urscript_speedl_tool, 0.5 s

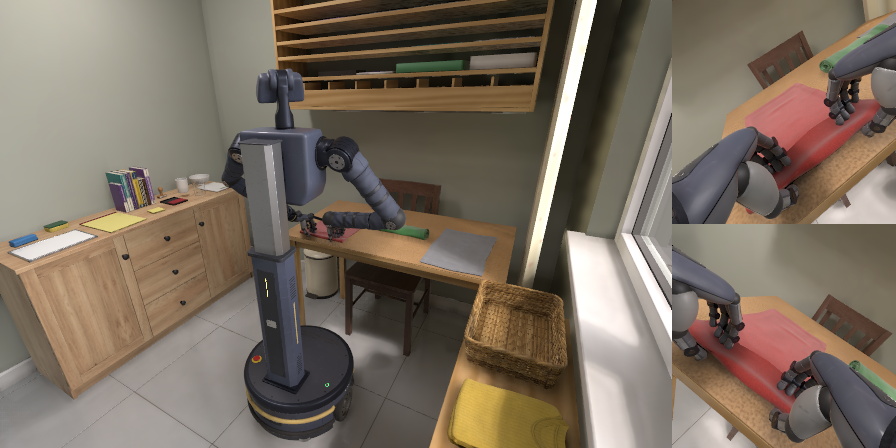R -41 727 1568, -9 96 27, 33 -22 92, 26, tips 15 27 124, 21 67 125, 4 67 125, -13 68 121, -28 71 109. L -154 727 1634, 27 96 5, -63 22 -74, 26, tips 15 -26 124, 21 -67 125, 4 -68 125, -12 -68 122, -28 -70 109. Base. Camera 788, -1 39 92, 100 3 0

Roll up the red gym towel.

speedl(in_tool([-0.006, 0.017, 0.002, -0.11, -0.02, -0.03]), a=5) # right
rq_move(221) # right
set_thumb([0.000, 0.010, 0.000]) # right
set_index([0.000, -0.015, 0.000]) # right
set_middle([0.000, -0.020, 0.000]) # right
set_ring([0.000, -0.019, 0.000]) # right
set_little([0.000, -0.019, 0.000]) # right
speedl(in_tool([-0.006, -0.016, 0.002, 0.11, -0.02, 0.03]), a=5) # left
rq_move(223) # left
set_thumb([0.000, -0.013, 0.000]) # left
set_index([0.000, 0.017, 0.000]) # left
set_middle([-0.001, 0.019, 0.000]) # left
set_ring([0.000, 0.019, 0.000]) # left
set_little([0.001, 0.020, 0.000]) # left
set_base([0.000, 0.000, 0.000])
